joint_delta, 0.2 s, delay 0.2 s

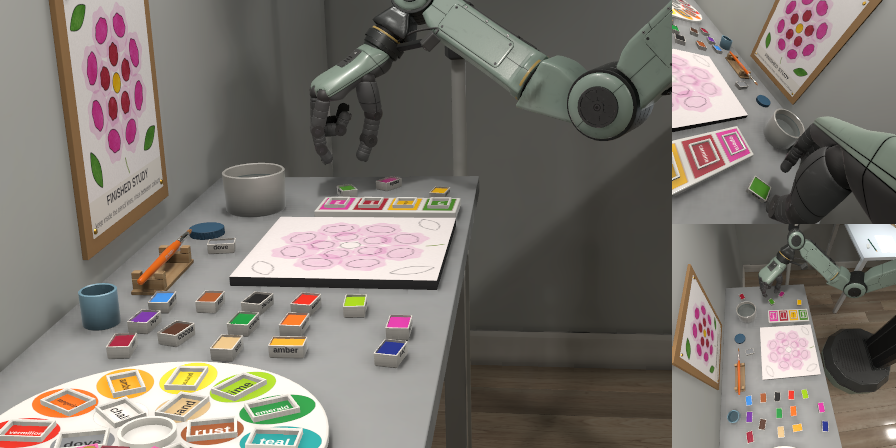R joints 21 38 84 29 -93 -40, 738 -126 68, 3 2 -100, 87 48 4, 22, tips 19 27 149, 20 84 150, 8 52 89, -13 49 80. Torso joints 532. Camera 356 1390 425, 25 -93 -29, -97 -24 -5

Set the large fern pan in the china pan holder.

R497484499497519494501t500500500i500500500m500500500r500500499
